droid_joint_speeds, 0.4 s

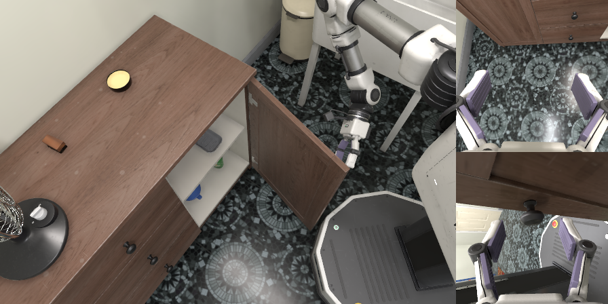R joints 84 69 130 -105 50 -161, 209 -261 672, 44 80 -41, 16 -52 -84, 67. L joints 136 17 109 119 -22 0, 656 259 881, 64 -34 -68, -66 -71 -26, 96. Torso joints 547. Camera 536 122 1638, 2 -44 -90, -99 13 -8

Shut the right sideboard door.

[-0.15, -0.33, -0.01, 0.24, 0.30, -0.13, 0.38, -0.01, 0.00, -0.01, -0.01, 0.00, 0.01, 0.00, 0.000]
